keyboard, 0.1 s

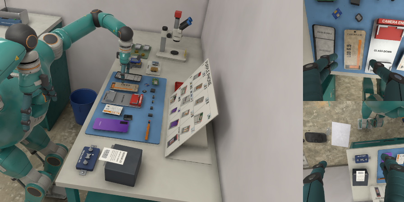R -301 507 579, 0 100 0, 15 0 99, 126, tips 0 -75 146, 12 74 147, -12 74 147. L -84 692 1118, -1 100 2, -7 2 -100, 76, tips 0 47 145, 12 -46 147, -12 -46 147. Base. Camera 782, 5 60 79, 100 -9 0

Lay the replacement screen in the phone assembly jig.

L> f7 w1
